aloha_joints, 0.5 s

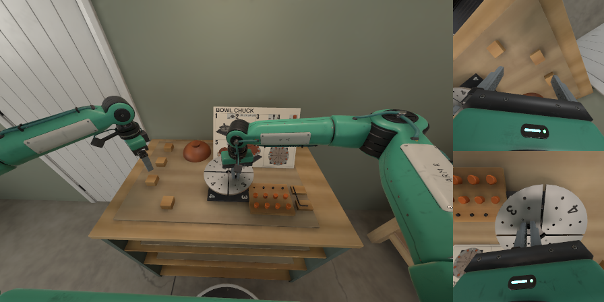R joints 95 21 -101 102 -88 79 -110, 538 -19 118, 1 1 -100, -18 98 0, 8. L joints 90 62 -85 109 91 -95 2, 545 343 186, -1 0 -100, 70 71 0, 104. Torso joints 656. Base. Camera 139 5 604, 75 3 -66, 3 -100 0
[1.563, 1.085, -1.479, 1.897, 1.594, -1.656, 0.037, 0.95, 1.652, 0.372, -1.767, 1.777, -1.539, 1.384, -1.922, 0.07, 0.656, 0.000, 0.000, 0.000]

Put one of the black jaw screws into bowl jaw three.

[1.565, 1.084, -1.478, 1.898, 1.596, -1.658, 0.039, 0.95, 1.666, 0.370, -1.783, 1.776, -1.524, 1.371, -0.827, 0.00, 0.655, 0.000, 0.000, 0.000]
